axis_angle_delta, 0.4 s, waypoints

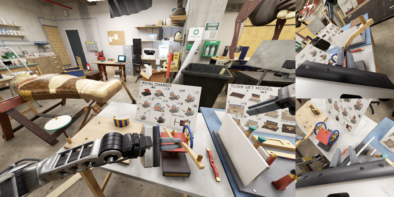R 480 -287 286, 38 49 -79, 79 -61 0, 24. L 363 -36 194, 38 -90 -20, -69 -13 -71, 7. Base. Camera 129 18 489, 86 17 -49, 20 -98 0

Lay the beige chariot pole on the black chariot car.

left position: -9.2 -2.6 -8.5; rotation: -0.43 -0.55 -0.72 18.9; gripper: 0.0
base: 0.0 0.0 0.0
